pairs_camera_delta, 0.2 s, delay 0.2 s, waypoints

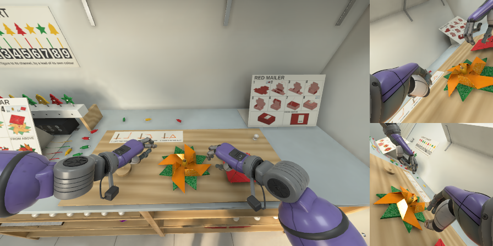R 113 146 468, -21 46 86, -59 -76 27, 23, tips 15 28 125, 24 66 125, 7 66 125, -10 40 63. L -153 137 475, 16 51 85, -43 81 -41, 13, tips 27 -78 96, 23 -106 124, 7 -106 126, -10 -40 66. Base. Head 0 41. Camera 513, 0 -76 -65

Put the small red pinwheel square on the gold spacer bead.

R: position x=+81 y=+18 z=-17 rotation rx=+14.5 ry=+0.0 rz=+13.3 grip=-1 thumb thumb_x=+0 thumb_y=+0 thumb_z=+0 index index_x=+0 index_y=+0 index_z=+0 middle middle_x=+0 middle_y=+0 middle_z=+0 ring ring_x=+0 ring_y=+0 ring_z=+2 | L: position x=+1 y=+0 z=+0 rotation rx=+0.0 ry=-0.1 rz=+0.0 thumb thumb_x=+0 thumb_y=+0 thumb_z=+0 index index_x=+1 index_y=+0 index_z=+0 middle middle_x=+0 middle_y=+0 middle_z=+0 ring ring_x=+0 ring_y=+0 ring_z=+0 | base forward=+0 left=+0 turn_left=+0.0 | head pan=+0.2 tilt=+0.1
